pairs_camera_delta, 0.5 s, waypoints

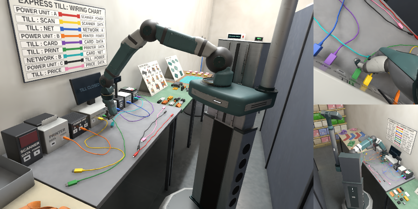R -303 78 1156, -54 62 57, 66 73 -17, 0, tips 53 53 113, 20 46 120, 5 37 70. Base. Camera 1343, 5 -93 -36

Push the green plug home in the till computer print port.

position x=-9 y=-3 z=+3 rotation rx=+0.5 ry=-0.8 rz=+1.5 thumb thumb_x=+0 thumb_y=+0 thumb_z=+0 index index_x=-2 index_y=-22 index_z=-16 middle middle_x=-1 middle_y=+0 middle_z=+1 | base forward=+0 left=+0 turn_left=-0.1
